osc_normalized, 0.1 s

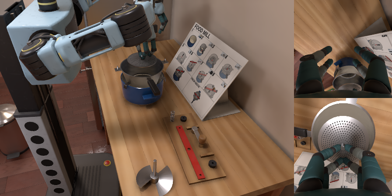R 395 61 208, 0 -1 -100, -40 91 -1, 5, tips 18 -11 131, 19 10 130, -19 5 128, -19 -5 128. L 461 288 235, 0 0 -100, 88 -48 0, 52, tips 19 34 131, 19 -34 131, -19 -34 131, -19 34 131. Base. Camera 319 -849 680, 7 79 -61, 100 -9 0

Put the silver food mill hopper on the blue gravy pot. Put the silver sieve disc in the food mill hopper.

[-0.001, -0.001, -0.115, 0.000, 0.000, 0.000, 1.00, 0.000, 0.000, 0.000, 0.000, 0.000, 0.006, 0.000, 0.000, 0.000, 0.000, 0.000, 0.000, 0.000, 0.000, 0.000, 0.000, 0.000, 0.000, 0.07, 0.000, 0.000, 0.000, 0.000, 0.000, 0.000, 0.000, 0.000, 0.000, 0.000, 0.000, 0.000, 0.000, 0.000, 0.000]
